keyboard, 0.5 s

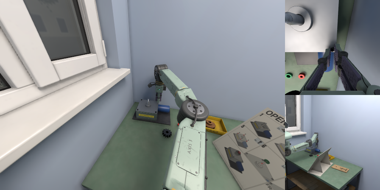R 126 433 648, 2 100 5, 19 -6 98, 8. Base. Camera 536, 0 51 86, 100 0 0

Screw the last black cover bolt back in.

> a3 s4 i1 e38 j2 z8
